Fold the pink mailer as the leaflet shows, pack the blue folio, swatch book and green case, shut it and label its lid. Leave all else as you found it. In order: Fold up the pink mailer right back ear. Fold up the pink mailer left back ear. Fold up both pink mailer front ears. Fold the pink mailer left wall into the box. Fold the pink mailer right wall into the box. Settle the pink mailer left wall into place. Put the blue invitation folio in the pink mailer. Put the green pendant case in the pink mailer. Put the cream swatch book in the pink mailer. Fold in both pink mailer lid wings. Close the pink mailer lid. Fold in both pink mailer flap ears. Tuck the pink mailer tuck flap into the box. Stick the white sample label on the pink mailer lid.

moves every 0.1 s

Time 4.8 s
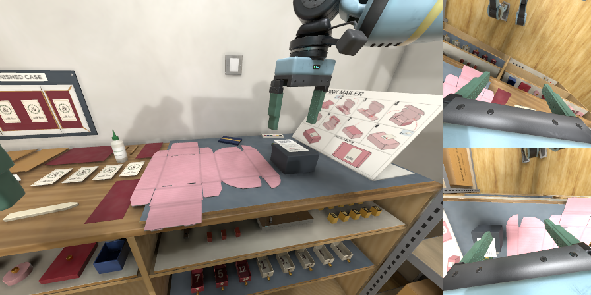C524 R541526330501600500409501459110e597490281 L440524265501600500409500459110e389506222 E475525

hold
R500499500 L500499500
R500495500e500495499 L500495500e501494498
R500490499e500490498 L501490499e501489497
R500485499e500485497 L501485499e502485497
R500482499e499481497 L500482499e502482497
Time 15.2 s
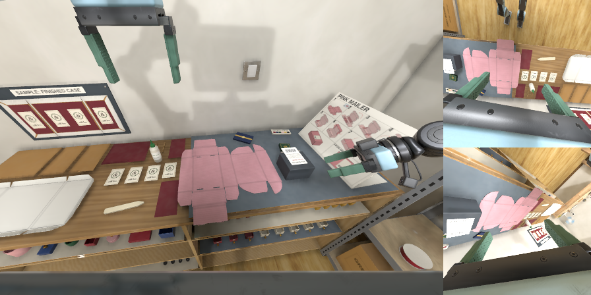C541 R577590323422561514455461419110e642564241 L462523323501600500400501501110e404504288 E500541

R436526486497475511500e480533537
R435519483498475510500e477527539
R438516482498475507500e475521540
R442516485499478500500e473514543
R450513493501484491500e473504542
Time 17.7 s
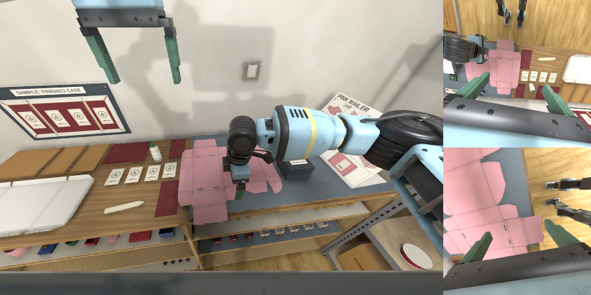C541 R511609324499600508513508401110e587545303 L462524323501600499400501501110e404505288 E500541

hold
hold
hold
R500517513498500500460 L503520509500509500480e499501500
R500534525496501499460 L507540518500519500500e499502501
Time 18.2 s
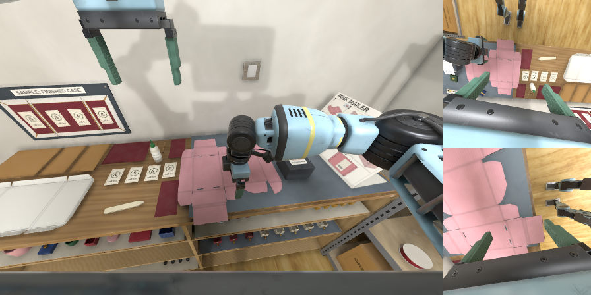C540 R511611327499600507513508401102e586546304 L463527324501600500400501506104e404505289 E500541

R500547520499501500460 L508549523500523501500e501504503
R500548509503500501469 L508548523500523501500e503512509
R500530502504500501500 L509545520500522500500e504519513
L509548520500522500500e505525516
R500500500501500500500 L509547521501523500500e506525515
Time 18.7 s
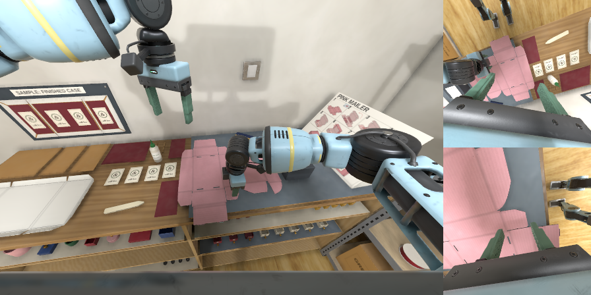C541 R511629332499600509512509401056e583556304 L467552336500600499411500546090e406512294 E500541

L509548521501523500500e507526515
L508548520500522500500e508526514
L508548519500522500500e509527513
L508548519500523500500e510530512
L508549518500523500500e511532512
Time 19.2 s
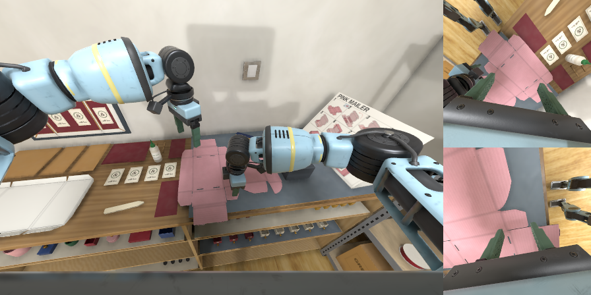C541 R511629332499600509512509401056e583555304 L472578346499600500438500579090e411527301 E500541

L508550517500523499500e511531510
L507549517501522500500e512528508
L507548516501522500500e514526507
L507550515500522500500e515528506
L506550514500518500500e516528505
